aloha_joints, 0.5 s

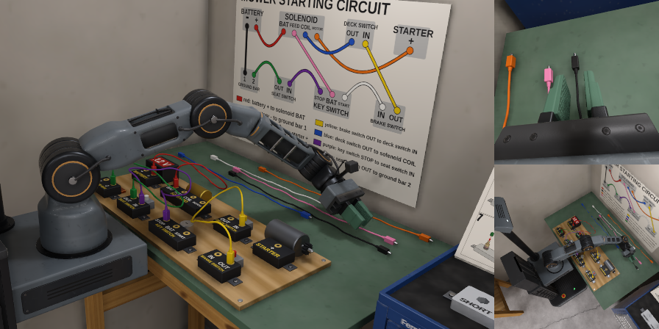R joints 17 65 59 -72 62 -66, 632 -334 909, -1 -87 -48, -100 0 1, 22. Torso joints 492. Base. Camera -314 -972 1448, 62 70 -35, 76 -65 4
[0.288, 1.133, 1.026, -1.262, 1.081, -1.146, 0.23, 0.492, 0.000, 0.000, 0.000]

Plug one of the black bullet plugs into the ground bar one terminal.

[0.363, 1.258, 0.844, -1.260, 1.042, -1.217, 0.23, 0.492, 0.000, 0.000, 0.000]
